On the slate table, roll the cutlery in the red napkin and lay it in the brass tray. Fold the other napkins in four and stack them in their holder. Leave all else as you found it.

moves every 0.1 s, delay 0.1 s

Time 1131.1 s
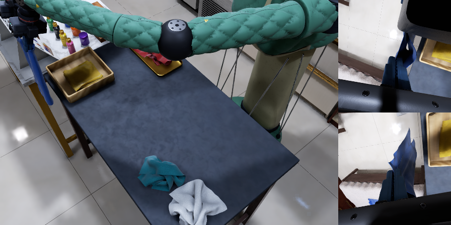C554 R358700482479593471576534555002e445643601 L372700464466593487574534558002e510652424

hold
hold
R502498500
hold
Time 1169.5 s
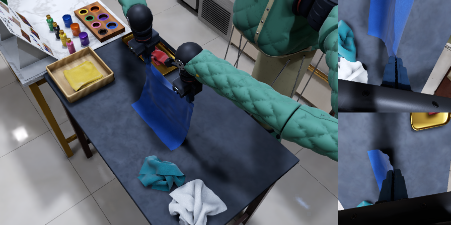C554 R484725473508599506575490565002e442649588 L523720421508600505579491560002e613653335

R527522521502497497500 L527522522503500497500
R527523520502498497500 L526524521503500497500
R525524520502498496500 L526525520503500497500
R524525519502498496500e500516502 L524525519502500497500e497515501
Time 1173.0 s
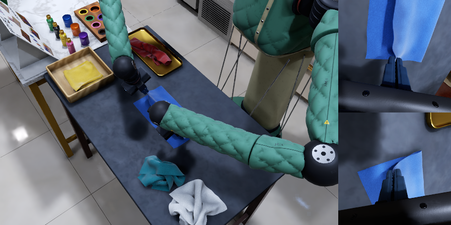C554 R474767467532592524573461556002e442674572 L510766412531592524573461555002e598678340

R491510493501500498500 L490513493501500498500
R494507496501500498500 L493509496e488506505
R496504498 L496505498
L498501500500500500500
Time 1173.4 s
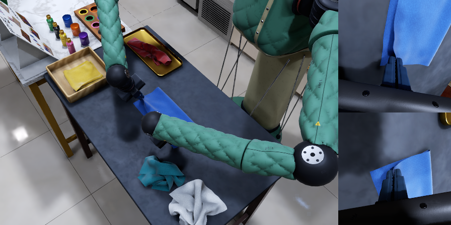C554 R471771464534590526572457555002e442677568 L506772409533591525573458555002e595680341

hold
hold
hold
R499498500500500500509 L500498500500500500510
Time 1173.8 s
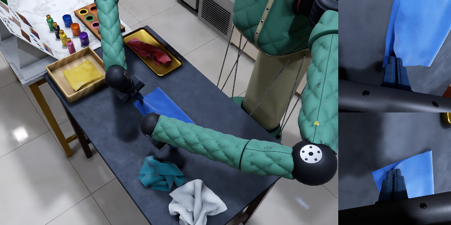C554 R470772464534591526572458555002e442677568 L506772409533591525572458555002e594680341

R498497499500500500526 L499497500500500500527
R498495499 L499494499
R497493498499500500523 L498491499499500500508
R495488498497499502500 L497486500497499503500
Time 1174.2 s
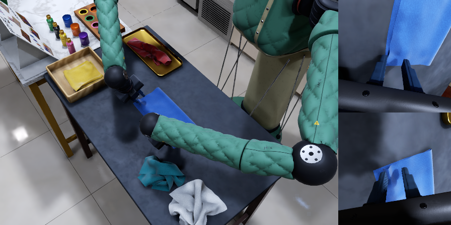C554 R469770463534591525572458555031e442676568 L505771408533591525572458555031e594679341

R493484498495497505500 L495483502494498507500
R494482499492493508500 L495481505491495510500
R494481499489490509500 L494479508489493511503
R494482500489488507500 L494480513490490509500e493488501
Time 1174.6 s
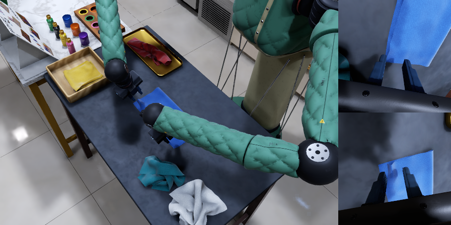C554 R466764461523596518570471565031e442671572 L503763410520597516573474564034e597674340

R493484501491485505504 L493481519491488507500
R493487501492483504500e499491505 L494483523492485505500
R494488501493483504500 L495485525494483504500
R495489502494483503500 L495487527495482503500e480496507
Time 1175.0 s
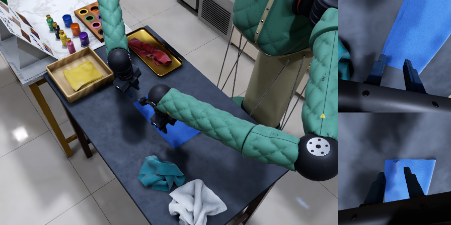C554 R463758462513599510554485583035e441666576 L500757418510599507559488580034e593671341

R497489502495482502503 L496487528496482502504e477495509
R497492503496482502500 L497489529496482502500e478500509
R497494503497482501500 L497491530497481501500e477505510
R497493503497482501500 L497491530498481501500e478506510
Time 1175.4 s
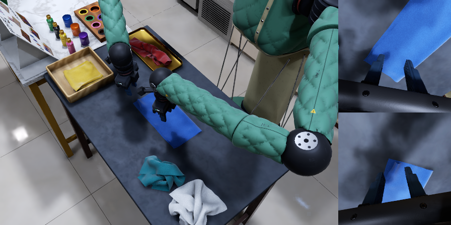C554 R462755462508599507531491595038e441663579 L498752430505600503536495593038e585669344

R498494503498483500500 L497492530499482501500e477503511
R499496502499486500500 L498494523499485500500e482504509
R499497501499490500500 L499495517499489500500e486504507
R500497501499495500500 L501497509500494500500
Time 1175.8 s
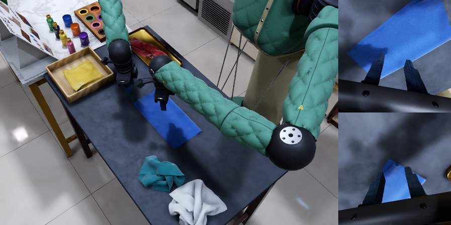C554 R461753463507600506511494599038e441662580 L497750440504600503514497599038e578670347

hold
R501498500500500500500
hold
hold
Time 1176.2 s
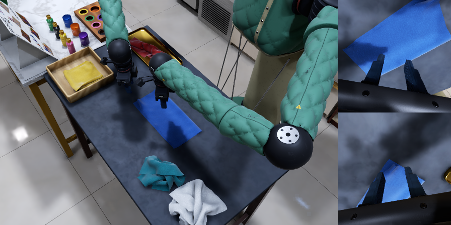C554 R460753463507600506509494599038e441662581 L497750441504600503513496599038e577670347

hold
R502499500
L501499500
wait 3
R501499500500498500500 L501499503499499500500
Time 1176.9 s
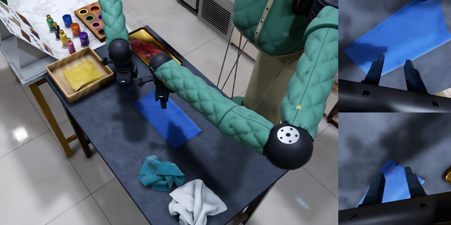C554 R461753463507600506509494599038e441662580 L497750441504600503513496599038e577670347

R501500499499495500503 L501499508499497501503
R502501499499492499500 L500499515499494502500
R503502500498488499500 L499500521498491503500
R504504499497485499500 L498502526497488504500
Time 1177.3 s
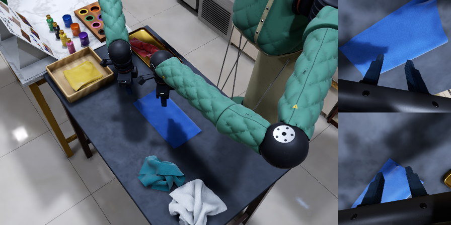C554 R461754463508600505498495600041e441663580 L497750446502600501505499600041e573671349

R505506499497483499500 L497504530497487504500
R506507499497483500500 L497505531498485503500e475510516
R506508498497482500500 L496507531499484503500
R506510498497482500500 L496509530499483502500
